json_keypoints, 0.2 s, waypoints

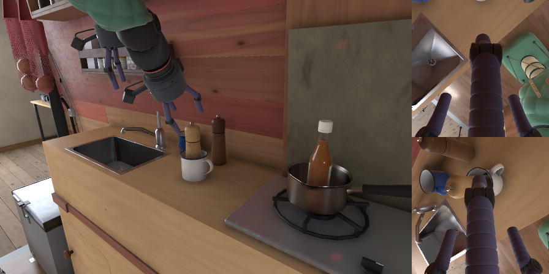R 576 -100 1204, 59 16 -79, -16 -94 -30, 78. L 524 43 1289, 19 -2 -98, -28 -96 -4, 85. Camera 138 -531 1346, 74 60 -31, 63 -78 -2
{"right": {"points": [505.6, -119.3, 1299.4, 583.8, -54.4, 1219.0, 568.4, -146.4, 1189.3]}, "left": {"points": [500.7, 45.4, 1406.8, 509.2, -7.2, 1287.2, 538.4, 93.6, 1291.0]}}

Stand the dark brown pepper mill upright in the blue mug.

{"right": {"points": [448.0, -198.9, 1352.8, 525.4, -134.3, 1271.3, 509.8, -226.6, 1242.3]}, "left": {"points": [565.6, 26.9, 1351.2, 585.3, -29.1, 1234.4, 640.4, 59.2, 1248.5]}}
